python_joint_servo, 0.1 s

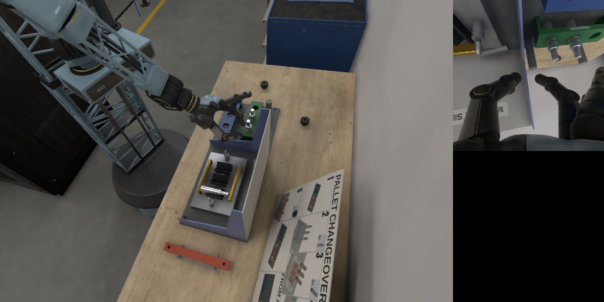R joints 32 41 39 133 -13 -28 -103, 696 124 142, 65 40 -65, -37 91 19, 26, tips 0 -26 175, 30 124 157, 0 23 178, -30 124 157. Torso joints 559. Camera 1067 -305 849, -41 38 -83, 79 61 -11
arm.servo_j([0.558, 0.717, 0.673, 2.330, -0.226, -0.494, -1.800])
arm.gripper.move(0.026)
arm.move_thumb(0.000, -0.026, 0.175)
arm.move_index(0.030, 0.124, 0.157)
arm.move_middle(0.000, 0.023, 0.178)
arm.move_ring(-0.030, 0.124, 0.157)
torso.move(0.559)

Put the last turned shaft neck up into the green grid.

arm.servo_j([0.646, 0.707, 0.727, 2.211, -0.296, -0.160, -1.742])
arm.gripper.move(0.027)
arm.move_thumb(0.000, -0.027, 0.175)
arm.move_middle(0.000, 0.024, 0.178)
